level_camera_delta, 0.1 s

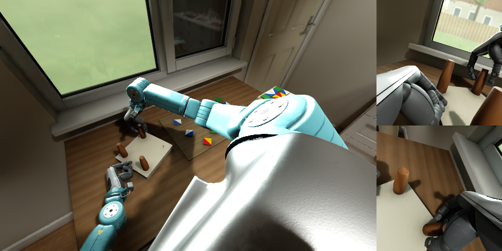R -224 522 468, 29 95 -10, -91 30 29, 35, tips 15 22 124, 21 72 125, 4 72 126. L -249 572 320, 32 46 83, 89 16 -43, 0, tips 21 -44 80, 17 -49 125, 6 -43 74. Base. Head -57 47. Camera 1383, 0 73 69, 100 0 0

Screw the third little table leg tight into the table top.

R500501502500440501499t500500500i500500500m500500500 L497510499498499500500t501499500i496486502m500500500 B500500500
